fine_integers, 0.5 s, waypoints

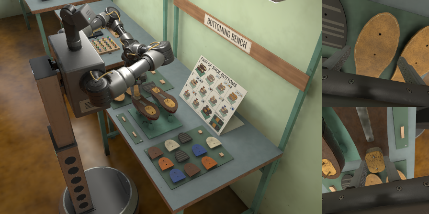R 364 62 155, 0 0 -100, -100 -5 0, 37. L 409 267 63, 0 0 -100, -100 -5 0, 105. Base. Camera -173 -1308 1315, 34 67 -66, 89 -46 0
36374,6223,15495,22700,-21649,28,3735,40887,26737,6292,22750,-21658,43,10522,0,0,0

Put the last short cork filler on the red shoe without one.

36356,6177,14244,22691,-21648,132,3622,40899,26750,6309,22750,-21657,40,10522,1,0,-1
